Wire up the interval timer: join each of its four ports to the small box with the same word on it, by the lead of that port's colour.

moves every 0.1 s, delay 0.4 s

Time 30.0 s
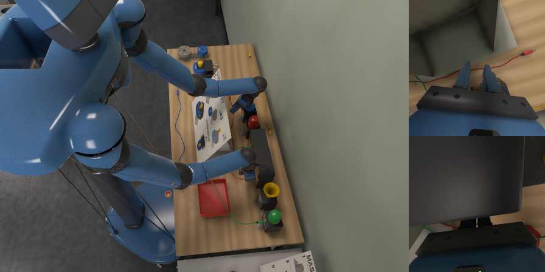C558 R558830396516599502509501400010e480747361 L541815487455589504543517589030e494740464

R511499501501500498500
R512499501501500497500
R513499501
R510498501
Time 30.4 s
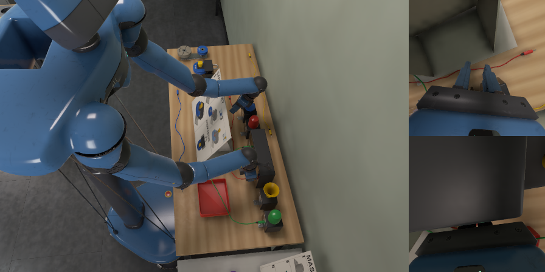C558 R559830396516599501509499400010e482746362 L541815487455589504543517589030e494740464

hold
R511498501
hold
hold
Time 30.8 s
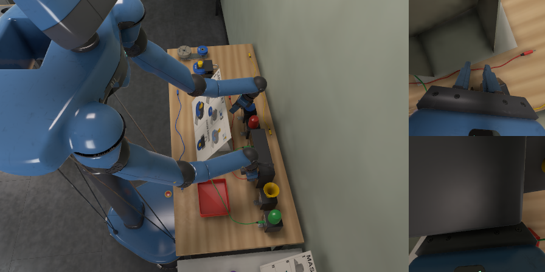C558 R560830396516599501509500400010e483745362 L541815487455589504543517589030e494740464

R506499501
R502499500500500498500
R499499500500500500500
R497499500
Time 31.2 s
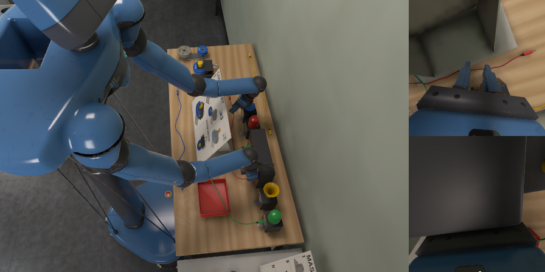C558 R560830396516599501509500400010e483745362 L541814487455589504543517589030e494740464

R496499500
hold
hold
R499499500500500500500
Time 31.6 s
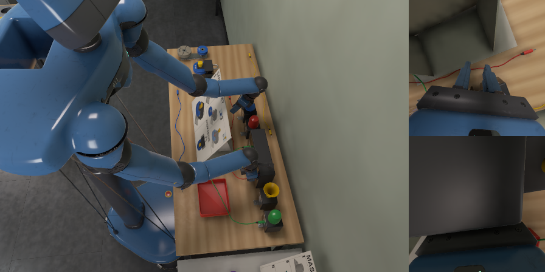C558 R560830396517599501509500400010e482746362 L542815487454589504543518589030e494740464

hold
hold
hold
R500499500
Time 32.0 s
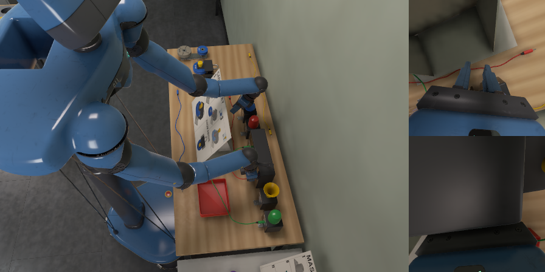C558 R560830396517599501509500400010e482746362 L542815487454589504543518589030e494740464

hold
hold
hold
R500500500500500500516
hold
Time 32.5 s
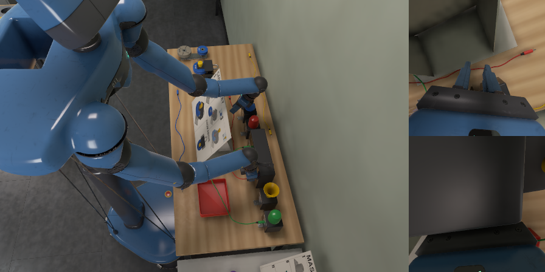C558 R560830396517599501509500400010e482746362 L541815487454589504543518589030e494740464

hold
hold
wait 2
R499499500 L500500500500500500493
R496493497 L502495501
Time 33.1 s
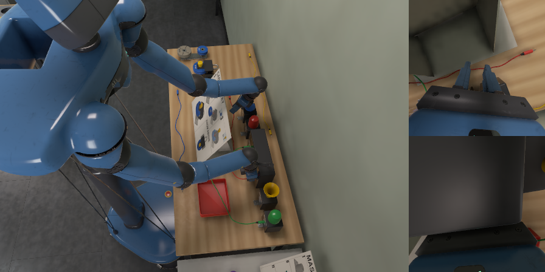C558 R560830396517599501509500400026e482746362 L541815487454589504543518589030e494740464

R493484493501502500500 L506486502501501499500
R488477483503505500500 L508479509505502496500
R485472470504508500504 L506474518509504492500
R482469460504510499500 L502471526513505488500
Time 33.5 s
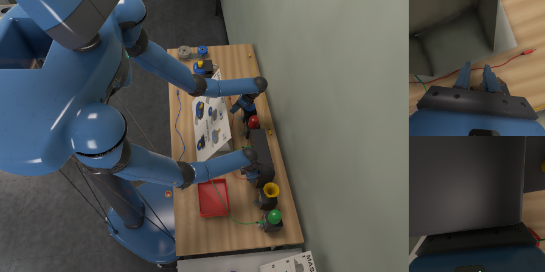C558 R559828395517599502509500400026e481747361 L542813488455589505543517589029e494740464

R480467454505512498500 L497468531516505485500
R479467451505513497500 L497469530514505485500
R479465451504514497500 L500471525511505488500
R480465452503514497500 L502480516508503492500
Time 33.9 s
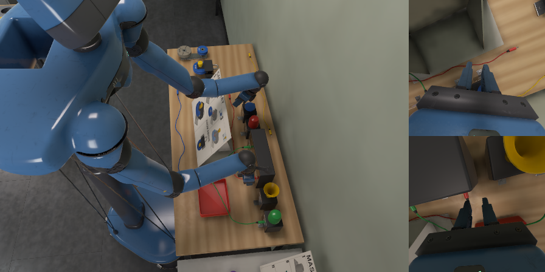C558 R552815381519598506496506400030e468753352 L545802497469593521549497587023e488745463

R481465452502513496500
R481464452501514496500 L501499501
R480463452501515495500 L501500500
R480462452500515495500
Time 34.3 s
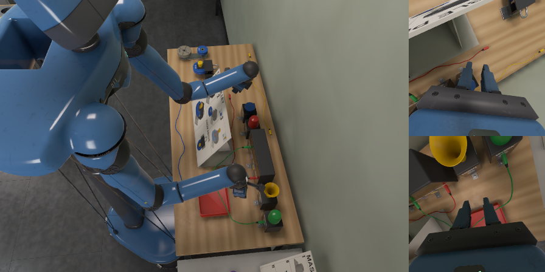C558 R544801363525597508479513403030e452757344 L544791505485593535552477583023e478750461

R479462451499516495500
R479463451498517495500
R480465452497516495500
R483469456497515495500
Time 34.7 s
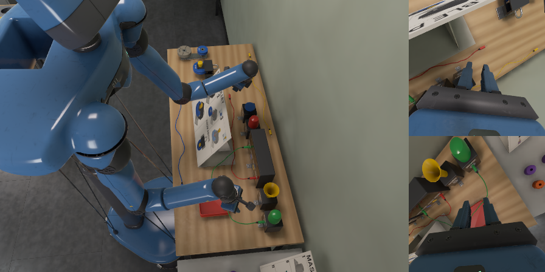C558 R535785342533594503460517410030e441758342 L545791506485592535552477582023e478750461

R485474463497514496500
R489483475497509498500
R495493489498504499500
hold
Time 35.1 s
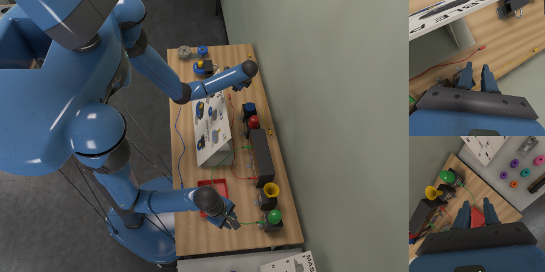C558 R525768320541591491440520423030e436758343 L545791506485592535552477582023e478750461

hold
hold
B499501496
B498505486
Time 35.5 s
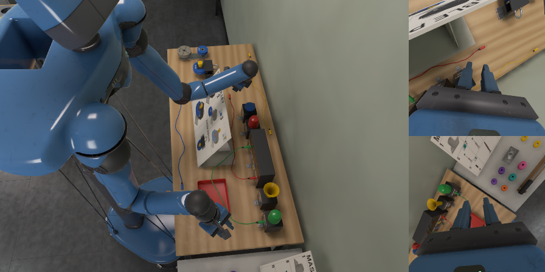C558 R523765316542590487435519426030e436758343 L545791506485592536552477582023e478750461

B496510473
B494514461
B492518450
B491521440
B490524433
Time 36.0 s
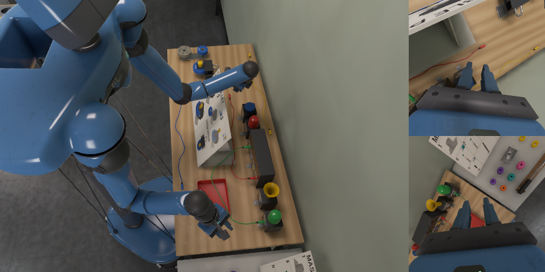C558 R519766313541590485432519429030e433758345 L549791502487592536555476580023e480750461

R500500500 B489526429
B489526427
B490525427
B491524431
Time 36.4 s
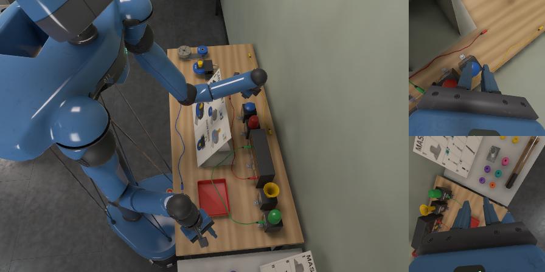C558 R502765308538590479422519440030e420758353 L560791490492592538567477571023e487750458

B491523437
B492520445
B493516455
B495511467
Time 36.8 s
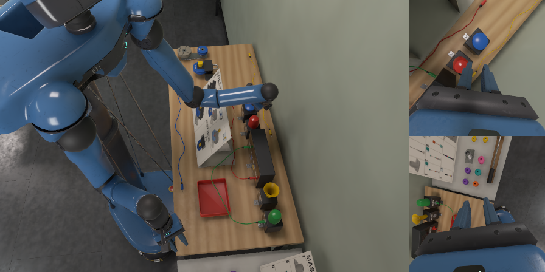C558 R477765304533590471411519459030e407758366 L573791469501592538581477554023e495750454

B497506481
hold
hold
hold
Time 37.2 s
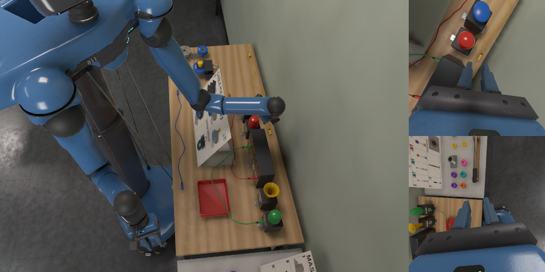C558 R459765305528590466406519473030e400758376 L580791452507592538588477541023e500750450

hold
hold
L501502508495503502500
L503506515490507504500
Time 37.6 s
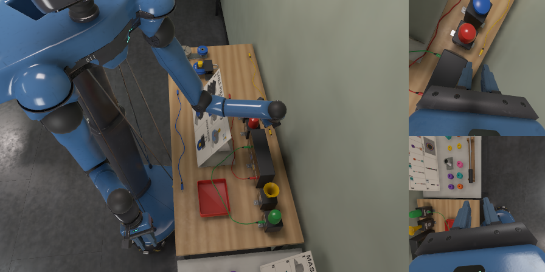C558 R456766304527590465405519475030e399758376 L581791449508592538589477539023e500750450

L506512521486511504500
L508518526482514504500
L509525529478515502500
L510530530475516499500
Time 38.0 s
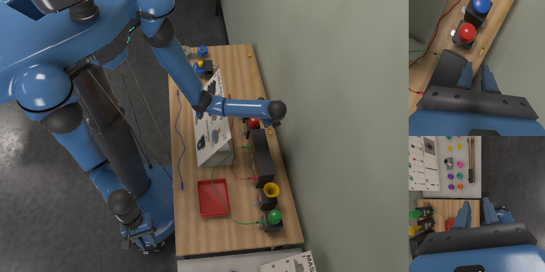C558 R456765304527590465405519475030e399758376 L581792452507594533591480537023e501750452

L510536530475514495500
L510538528476511492500
L509538522480506491500
L507535515485502491500
